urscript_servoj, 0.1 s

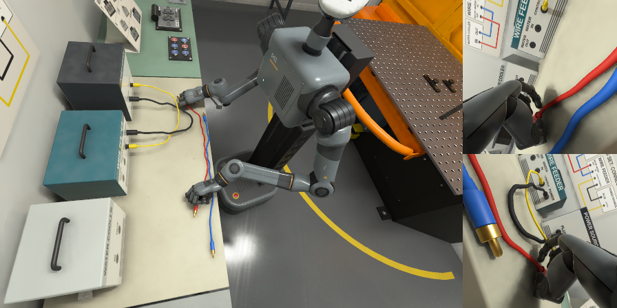R joints -40 19 -19 120 -53 -35 36, 386 -306 826, 32 -48 -81, 95 15 29, 9, tips 15 28 107, 26 64 109, 6 44 75, -13 40 67. L joints -10 33 -37 109 -42 -52 45, 499 229 826, 38 45 -81, -92 25 -29, 9, tips 15 -28 107, 25 -64 109, 6 -44 75, -13 -40 67. Torso joints 700. Base. Camera 619 465 1719, -34 -39 -86, -90 39 18
servoj([-0.7019, 0.3322, -0.3315, 2.0954, -0.9233, -0.6082, 0.6339]) # right
rq_move(230) # right
set_thumb([0.015, 0.028, 0.107]) # right
set_index([0.026, 0.064, 0.109]) # right
set_middle([0.006, 0.044, 0.075]) # right
set_ring([-0.013, 0.040, 0.067]) # right
servoj([-0.1706, 0.5700, -0.6461, 1.8939, -0.7371, -0.9132, 0.7797]) # left
rq_move(231) # left
set_thumb([0.015, -0.028, 0.107]) # left
set_index([0.025, -0.064, 0.109]) # left
set_middle([0.006, -0.044, 0.075]) # left
set_ring([-0.013, -0.040, 0.067]) # left
set_torso([0.700])
set_base([0.000, 0.000, 0.0000])

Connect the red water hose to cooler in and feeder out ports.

servoj([-0.6951, 0.3301, -0.3288, 2.0828, -0.9259, -0.6017, 0.6392]) # right
rq_move(242) # right
set_thumb([0.017, 0.030, 0.108]) # right
set_index([0.026, 0.059, 0.109]) # right
servoj([-0.1673, 0.5683, -0.6452, 1.8786, -0.7430, -0.9018, 0.7910]) # left
rq_move(243) # left
set_thumb([0.017, -0.031, 0.108]) # left
set_index([0.025, -0.059, 0.109]) # left
set_base([0.000, 0.000, 0.0001])
